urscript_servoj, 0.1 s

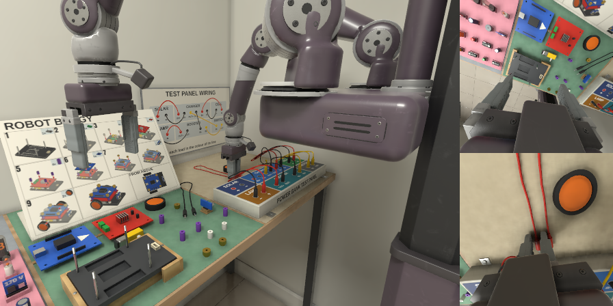R joints -14 61 32 68 0 19 6, 466 -87 17, 0 0 -100, 14 -99 0, 19. L joints 41 5 48 98 0 29 -23, 309 401 233, 1 0 -100, 30 -95 0, 94. Torso joints 828. Base. Camera -158 550 358, 68 -68 -27, -70 -71 1
servoj([-0.2442, 1.0607, 0.5601, 1.1890, 0.0015, 0.3306, 0.1060]) # right
rq_move(205) # right
servoj([0.7090, 0.0876, 0.8384, 1.7061, 0.0061, 0.5018, -0.4090]) # left
rq_move(0) # left
set_torso([0.828])
set_base([0.000, 0.000, 0.0000])

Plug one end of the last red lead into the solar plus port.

servoj([-0.2458, 1.0681, 0.5605, 1.1842, 0.0020, 0.3251, 0.1071]) # right
